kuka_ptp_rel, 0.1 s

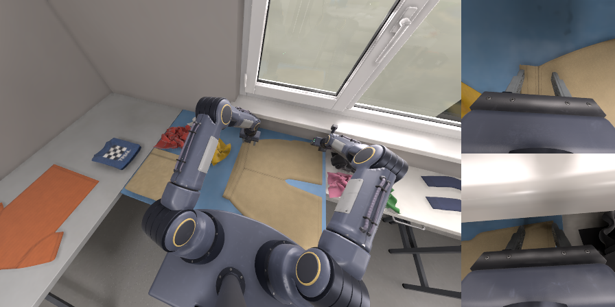R joints 13 73 -2 52 -21 17 -1, 753 -305 799, 57 0 -82, 0 -100 0, 56. L joints -10 71 -5 66 -29 37 29, 638 100 799, 21 0 -98, 0 -100 0, 56. Torso joints 553. Base. Camera 42 22 1554, 53 18 -83, 32 -95 0

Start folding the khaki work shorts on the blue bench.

R: PTP_REL {A1 0.05, A2 0.21, A3 0.00, A4 -0.13, A5 0.00, A6 -0.09, A7 -0.02}
L: PTP_REL {A1 0.09, A2 0.22, A3 -0.01, A4 -0.19, A5 0.00, A6 -0.05, A7 -0.06}
